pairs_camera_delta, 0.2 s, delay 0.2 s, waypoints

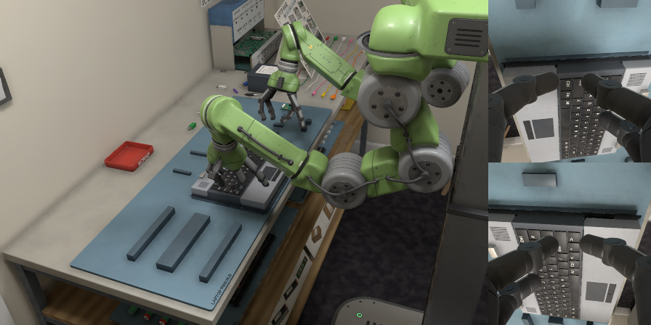R 100 -137 1545, -19 92 34, 91 29 -29, 16, tips 18 -16 146, 18 16 147, -18 89 139, -18 -34 147. L -35 44 1291, 6 59 80, -91 -29 28, 17, tips 18 17 147, 18 -16 147, -18 -90 139, -18 34 146. Base. Camera 1726, -6 -83 -55

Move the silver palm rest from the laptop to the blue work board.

R: position x=+15 y=+39 z=+8 rotation rx=-5.4 ry=-0.2 rz=-0.4 grip=+1 thumb thumb_x=+0 thumb_y=+0 thumb_z=+0 index index_x=+0 index_y=+0 index_z=+0 middle middle_x=+0 middle_y=+0 middle_z=+0 ring ring_x=+0 ring_y=+0 ring_z=+0 | L: position x=+24 y=+23 z=+27 rotation rx=+3.2 ry=+2.7 rz=-3.2 grip=-1 thumb thumb_x=+0 thumb_y=+0 thumb_z=+0 index index_x=+0 index_y=+0 index_z=+0 middle middle_x=+0 middle_y=+0 middle_z=+0 ring ring_x=+0 ring_y=+0 ring_z=+0
